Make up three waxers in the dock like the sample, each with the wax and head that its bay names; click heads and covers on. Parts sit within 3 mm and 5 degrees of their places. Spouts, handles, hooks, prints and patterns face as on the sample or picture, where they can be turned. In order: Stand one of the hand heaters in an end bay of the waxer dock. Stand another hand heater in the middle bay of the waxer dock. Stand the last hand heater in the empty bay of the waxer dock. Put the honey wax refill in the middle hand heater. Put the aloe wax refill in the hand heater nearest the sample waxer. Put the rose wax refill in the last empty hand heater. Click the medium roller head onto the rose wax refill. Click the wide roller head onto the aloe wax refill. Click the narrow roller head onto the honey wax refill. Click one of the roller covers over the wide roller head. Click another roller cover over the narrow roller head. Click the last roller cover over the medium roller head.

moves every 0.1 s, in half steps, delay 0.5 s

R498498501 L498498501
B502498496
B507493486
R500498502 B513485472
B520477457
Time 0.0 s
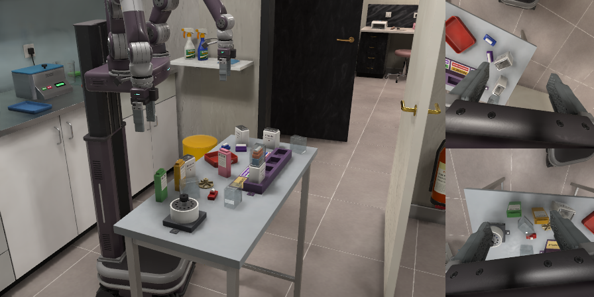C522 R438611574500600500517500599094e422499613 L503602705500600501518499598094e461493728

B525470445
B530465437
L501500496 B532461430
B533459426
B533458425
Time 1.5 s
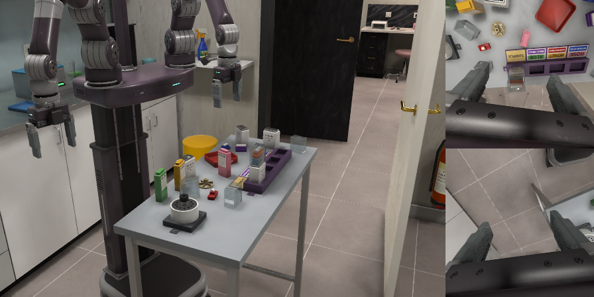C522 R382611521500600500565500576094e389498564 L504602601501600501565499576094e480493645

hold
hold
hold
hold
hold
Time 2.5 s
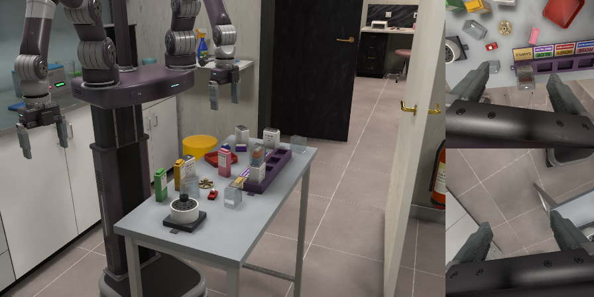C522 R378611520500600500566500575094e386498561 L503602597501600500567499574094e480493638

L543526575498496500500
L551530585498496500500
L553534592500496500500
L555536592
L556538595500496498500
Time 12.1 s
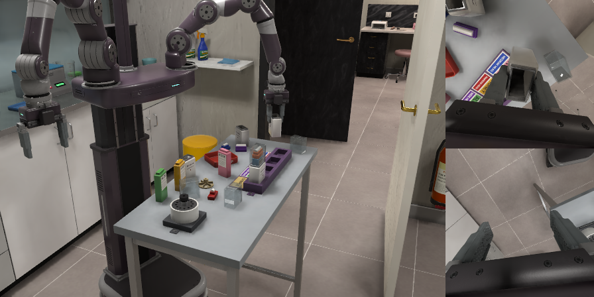C522 R379611520500600500566500575094e386499561 L555640668500600501600500509039e524519670

L503540478498528500500
L500532492500520500500
L500520500500512498500
L500510502
L498502501500502500500
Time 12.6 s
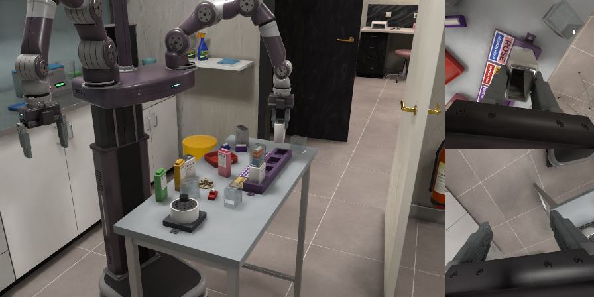C522 R379611520500600500566500575094e386499561 L558641651500600501596500474039e525523659

hold
hold
L501504504498500500500
L502510507
L500516506
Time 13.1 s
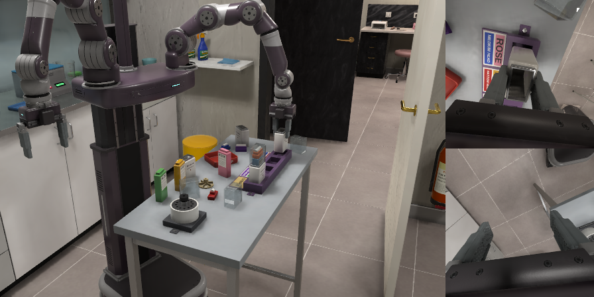C522 R379611520500600500567500575094e386498561 L559649648500600501591500458039e527530656

L499518504
L500522502
L500520502
L498516501
L498510501
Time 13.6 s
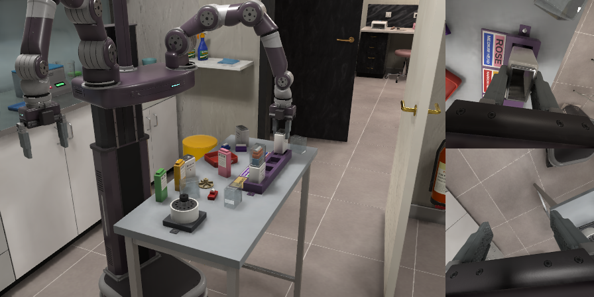C522 R378611520500600500566500575094e386499561 L559650648500600500591500458039e527531657

L500506502
L500504502
hold
hold
L500498502500500500517
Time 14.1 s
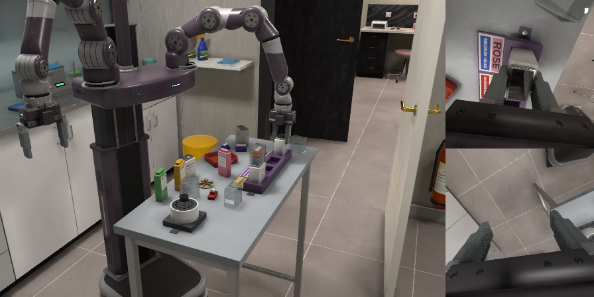C522 R379611520500600500566500575094e386499561 L559656649500600500591500458039e529536657

hold
hold
hold
L498496501
L498482501
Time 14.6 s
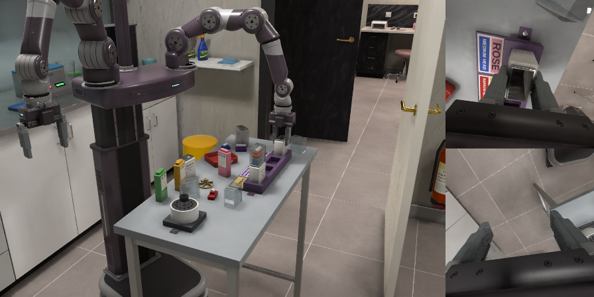C522 R378611520500600500566500575094e386499561 L559657649500600500591500458039e529537656

L498464501500498500500
L492444508500488502500
L482432520500478502500
L466434537500472500500
L451442554500466500500
L440456565500464502500
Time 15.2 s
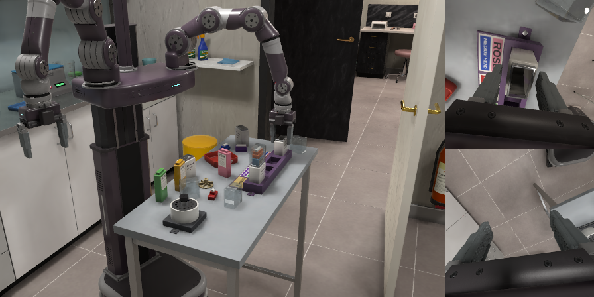C522 R379611520500600500566500575094e386499561 L559653649500600500591500458056e528534657

L437468571500464502500
L434482572500464502500
L434490574502464500500
L431500575502466500500
L431508575501464502500
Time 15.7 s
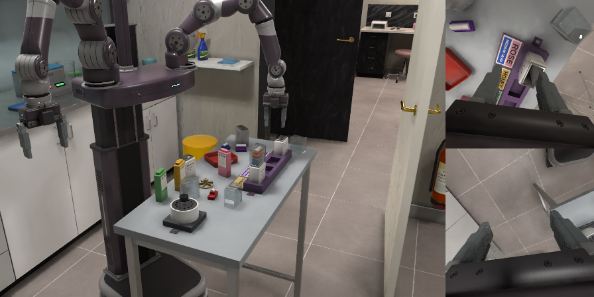C522 R378611520500600500566500575094e386499561 L551639657501600500598499480056e523520662

L434522574501464502500
L439534569502466500500
L451544554500470500500
Re500500502 L466546537500474500500e527544540
L481542520502480500500
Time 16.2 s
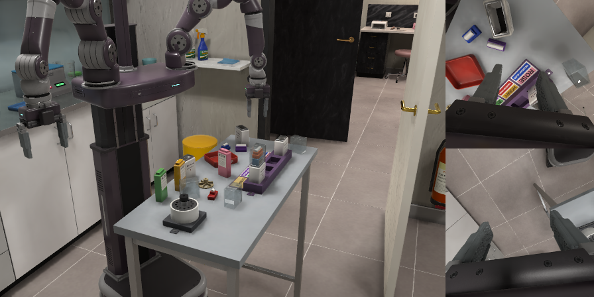C522 R378611520500600500566500575094e386499561 L532636677500600500599500516056e517511677

L492530508502488500500
L495516503500494500500
hold
L498500501
hold
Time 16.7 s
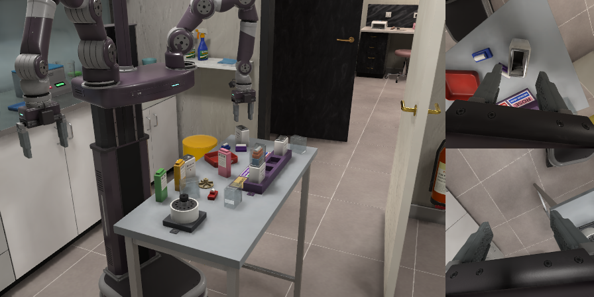C522 R378611520500600500566500575094e386499561 L521646689500600500592500539056e520518688

L500502500
L498514500
L499528498502500500500
L499538498
L500540500
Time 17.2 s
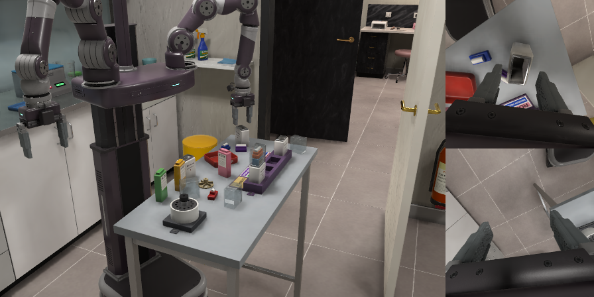C522 R378611520500600500566500575094e386499561 L521649690500600500590500543056e522522690

L498534501
L498524501
hold
hold
hold
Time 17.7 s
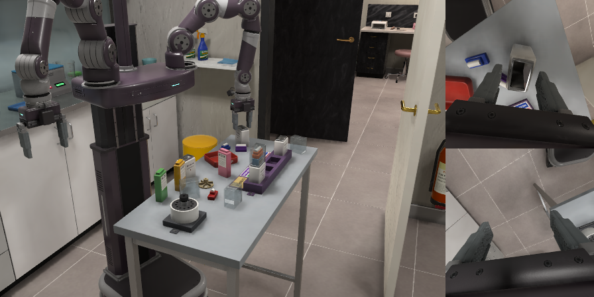C522 R378611520500600500566500575094e386499561 L520656689500600501590500543056e525527689

L500500500500500498472
hold
hold
hold
L500488502
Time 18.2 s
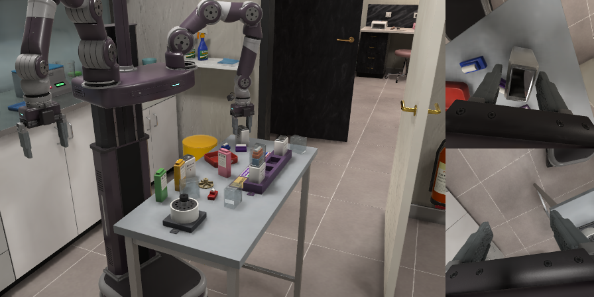C522 R378611520500600500566500575094e386499561 L520660689500600501590500543056e527533689

L500470502
L496452491498504500500
L494438474498512500500
L494438449500522500500
L494452420500530500500
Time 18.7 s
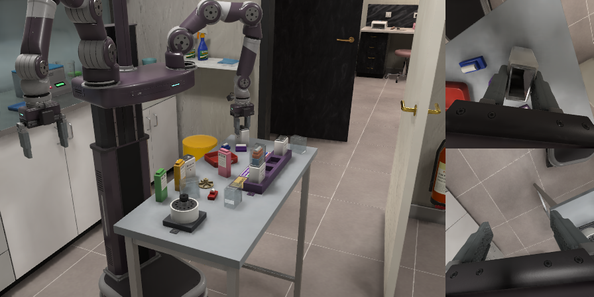C522 R378611520500600500566500575094e386499561 L520660689500600501590499543039e526533689

L499468399498534500500
L509478391498536501500
L521484394498538501500
L531488396498538501500
L544492402498536500500
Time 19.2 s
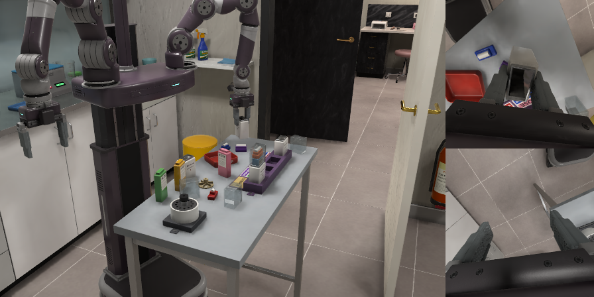C522 R378611520500600500567500575094e386499561 L520646679501600501596499529039e521519678

L555498407500536500500
L566504412500538500500
L577508416498538500500
L576514430498534500500
L567518447499528498500
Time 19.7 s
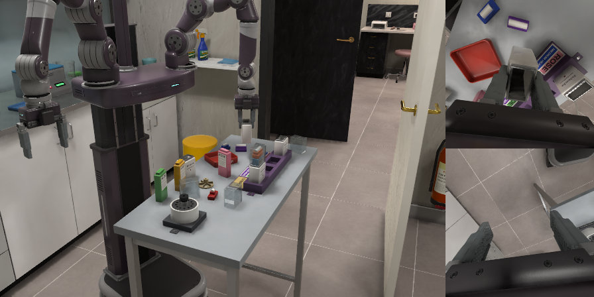C522 R378611520500600500566500575094e386499561 L525642653500600500600500499039e516515658

L552522466499522498500
L534524480499516498500
L517518492499510498500
L504508499
L501500502500502500500
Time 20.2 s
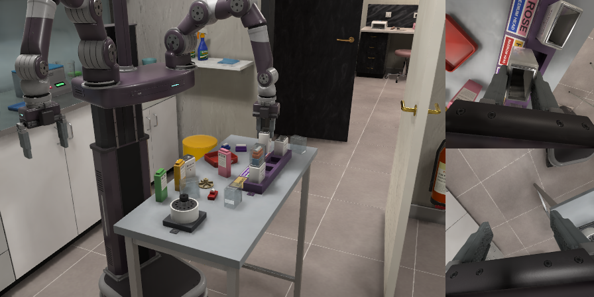C522 R379611520500600500566500575094e386499561 L543644632500600501595500468039e518522645

hold
hold
L500508502
L502516500500502500500
L502520500
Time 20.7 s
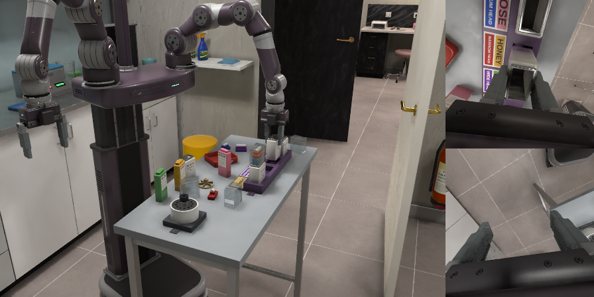C522 R378611520500600500567500575094e386499561 L549648628501600500591499458039e520529643

L501518502500500500500
L499520504
L497522503500500500500
L499526504
L501514502
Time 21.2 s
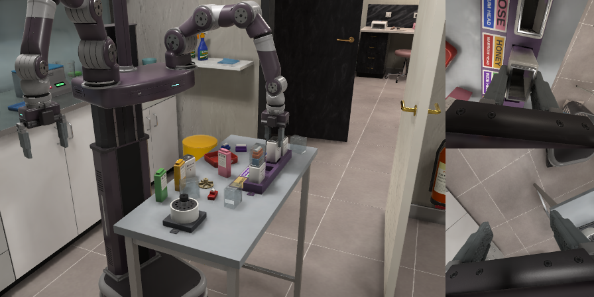C522 R378611520500600500566500575094e386499561 L550651628501600501590500457039e521531642

L501504502
L499502504
hold
hold
hold
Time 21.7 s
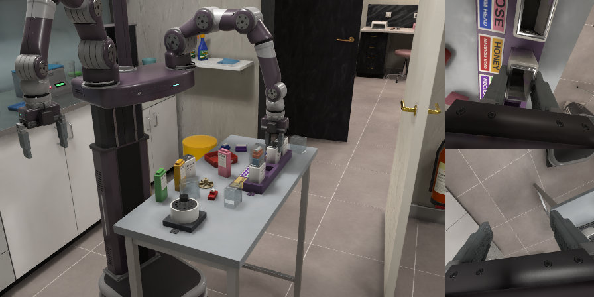C522 R379611520500600500566500575094e386499561 L550657628500600501590500457039e523536642

L500500502500500500517
hold
hold
hold
L500494502
L500480502
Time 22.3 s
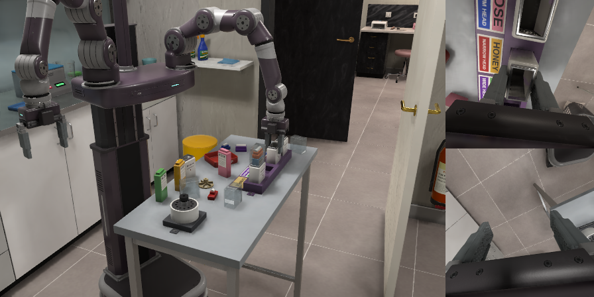C522 R378611520500600500567500575094e386499561 L550657628500600501590500457039e523537642

L496462501
L472450495500502502500
L443450490500504502500
L418458483498506501500
L401470477500506502500
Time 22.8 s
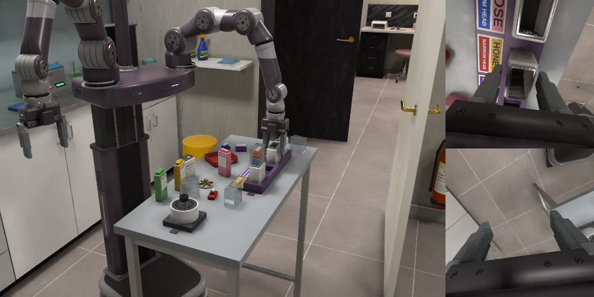C522 R379611520500600500566500575094e386499561 L550656628501600501590500457056e523535642

L393478475500506502500
L392486477500506502500
L390490476500506502500
L390492476500506500500
L392494477500506500500
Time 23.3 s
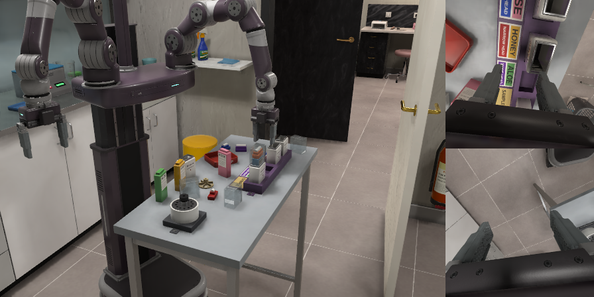C522 R378611520500600500567500575094e386499561 L534645624500600500589500454056e513522638

L392496477500506502500
L390500476500506502500
L390504476500508502500
L393506475
L395508473501506502500
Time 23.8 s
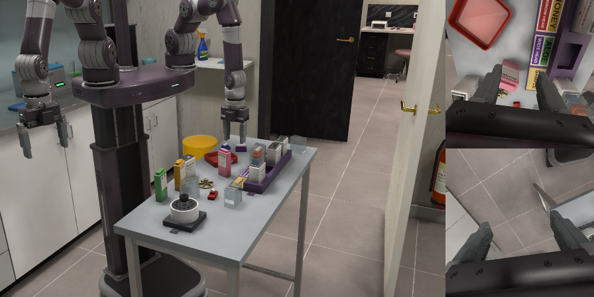C522 R378611520500600500566500575094e386499561 L506642616501600500586499449056e496516628

L409514477501506502500
L426518481500506500500
L452520486
L473520491500502502500
L489512495
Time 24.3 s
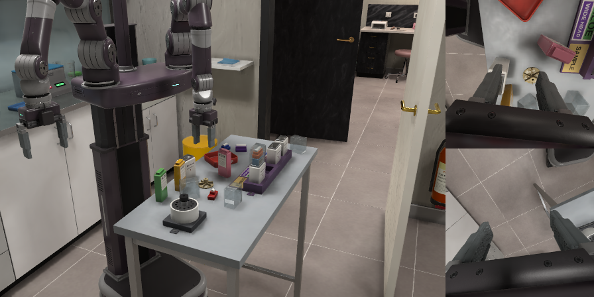C522 R378611520500600500566500575094e386499561 L480643610500600500584500445056e479516620

hold
hold
hold
L500514498
L503530497500498500500
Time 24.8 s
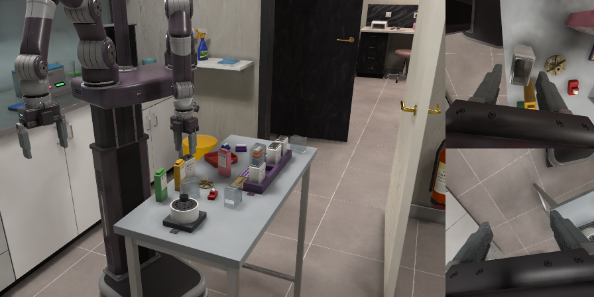C522 R378611520500600500566500575094e386499561 L466649606500600501582500442056e465522615

L502540499
L502542499
L502534500498500500500
L499522504
L499510504
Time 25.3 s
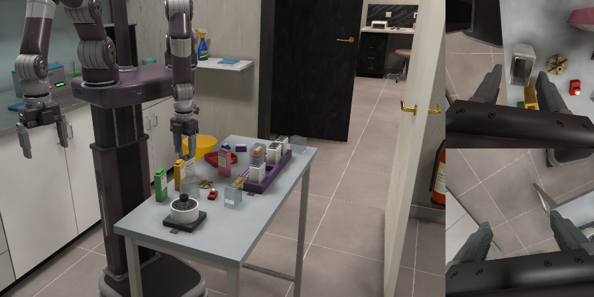C522 R378611520500600500566500575094e386499561 L466651606500600500582500442056e465523615

hold
hold
L500500502
hold
L500498502500500500472
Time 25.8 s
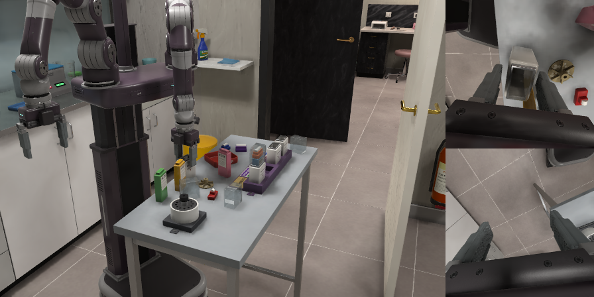C522 R378611520500600500566500575094e386499561 L466660605500600500582500443056e465533614

L501498502
hold
hold
L499490504
L499472504
L505448503500498500500
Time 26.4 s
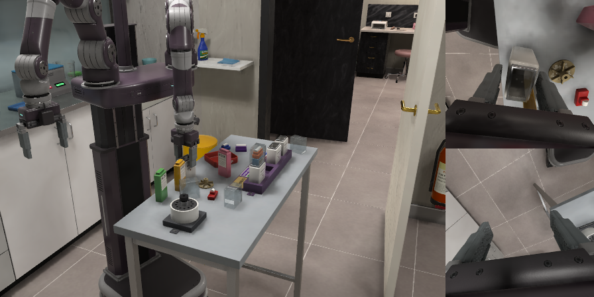C522 R378611520500600500566500575094e386499561 L466660605500600500582500443054e465533614

L511426505500496500500
L516424508
L518442511500498500500
L520460511
L520466509500498500500
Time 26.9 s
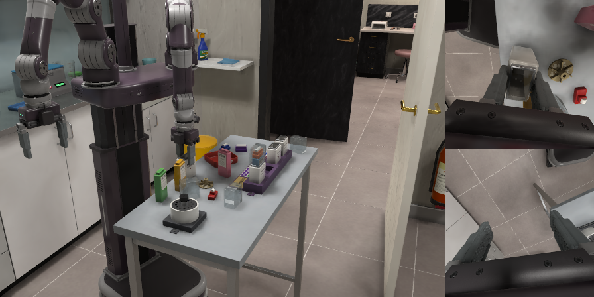C522 R378611520500600500566500575094e386499561 L466657605500600500582500443039e465531614

L521464507
L520466509500498500500
L524472512
L528476511500498498500
L531478510500496498500
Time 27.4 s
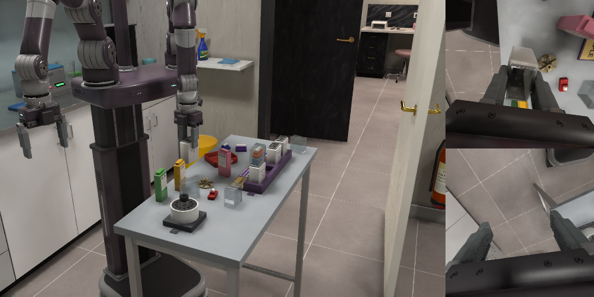C522 R378611520500600500566500575094e386499561 L471641606500600500583500445039e468515616

L530478512
L529476509
L541472510500498500500
L569468513500496500500
L595468514500496500500
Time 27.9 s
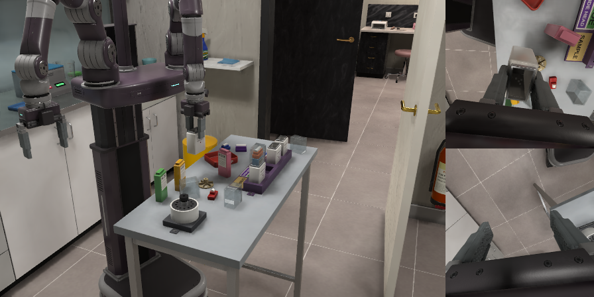C522 R378611520500600500566500575094e386499561 L477633608500600500584500446039e473507621

L608478513500496500500
L612490508500494498500
L611504501500494498500
L609516495500494498500
L606530490499494498500
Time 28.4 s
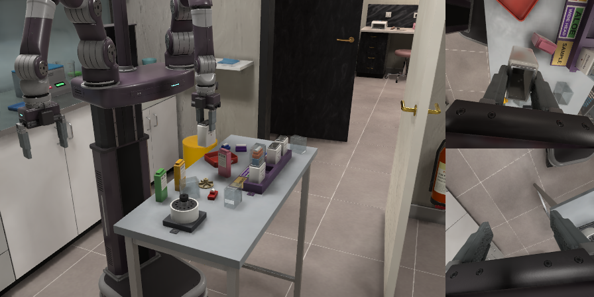C522 R378611520500600500566500575094e386499561 L488627610500600500586500449039e480502628

L600542488
L592556486499496498500
L576568486500494498500
L554572489
L533562492499496498500
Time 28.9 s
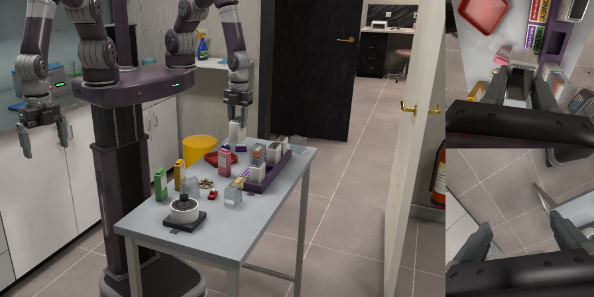C522 R378611520500600500567500575094e386499561 L517626611499600501588501453039e497505634

L513548497
L504530499
L500514500
L500502502
L500498502
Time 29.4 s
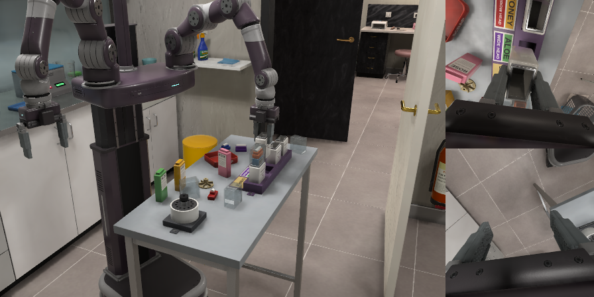C522 R379611520500600500566500575094e386499561 L538641608499600501590501456039e511524631

hold
L500502502
L500508502
L500514502
L500516502
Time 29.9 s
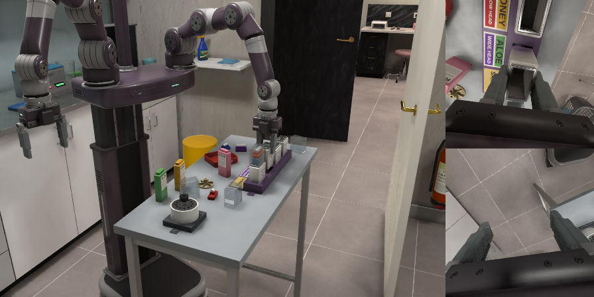C522 R378611520500600500567500575094e386499561 L540649607500600500591500458039e514530629

L499518504
L501522504
L501522504
L499514504500498498500
L499508504
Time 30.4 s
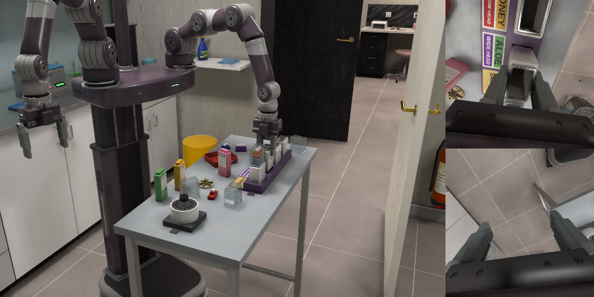C522 R378611520500600500566500575094e386499561 L540651607500600500591500458039e514532629

L499506504500500500500
hold
L501500502
hold
hold
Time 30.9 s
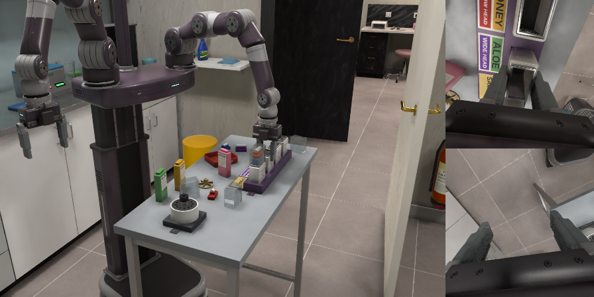C522 R378611520500600500567500575094e386499561 L540656607501600500591500458039e515537628

hold
hold
hold
L501498504
hold
hold
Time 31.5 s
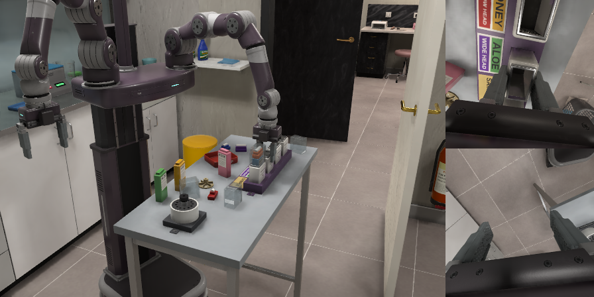C522 R378611520500600500566500575094e386499561 L541657607500600500591500458039e515538628

L500498506500500498513
hold
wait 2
L500492502
L500474502500500502500
L489456503
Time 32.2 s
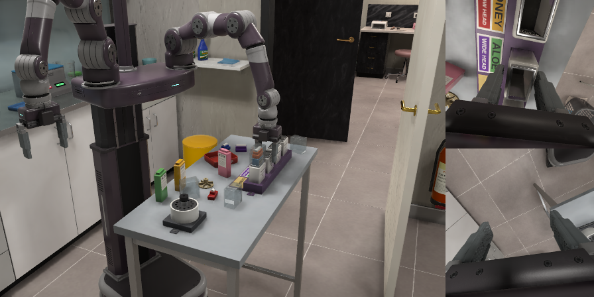C522 R378611520500600500566500575094e386499561 L541657608501600500591499458052e515537628

L468444511500498500500
L442442518500496500500
L416450522
L398462521500496502500
L391472514500496502500
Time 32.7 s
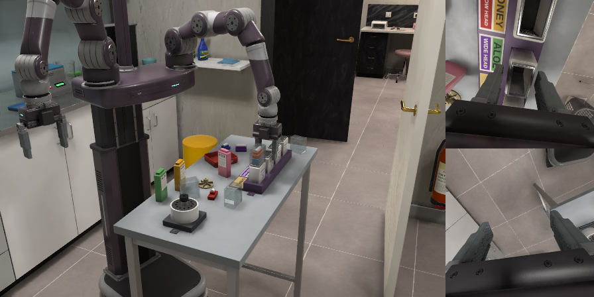C522 R378611520500600500566500575094e386499561 L541654608500600500591500458052e515535628

L391478505501496502500
L389482497501496502500
L390486486500496502500
L389490476500496500500
L391494466500496500500
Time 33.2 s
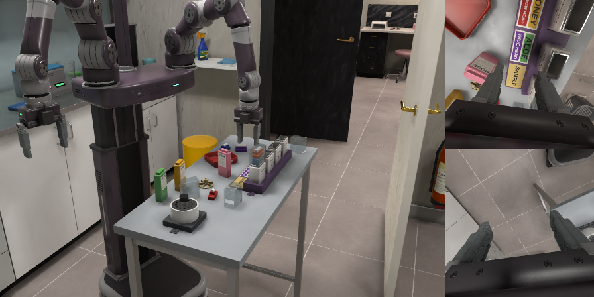C522 R378611520500600500567500575094e386499561 L518640611501600499592499461052e502517628

L396498455500496502500
L400502446500496502500
L407506437500496502500
L415510435500496502500
L430516441500496502500
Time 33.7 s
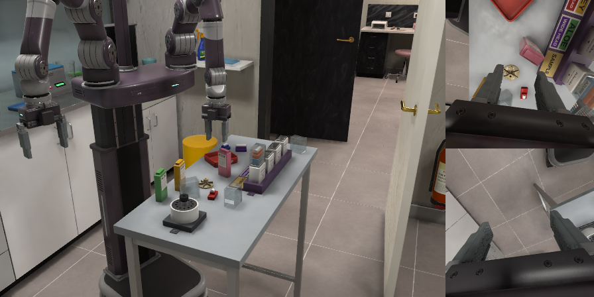C522 R378611520500600500566500575094e386499561 L492637607501600500593499464052e487512622

L446520451500496502500
L467522467
L484520483
L493510494
hold
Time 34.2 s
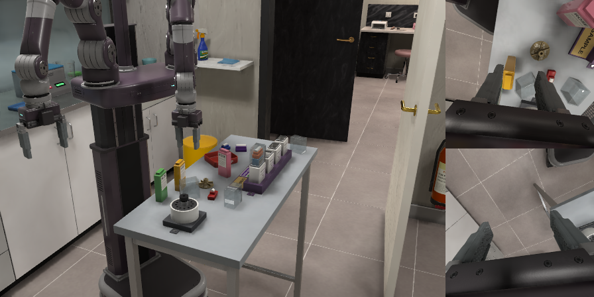C522 R378611520500600500566500575094e386499561 L469639591501600500595499468052e466514614

hold
L500514500500500500488
L500530498500502500500
L502540500
L501540502
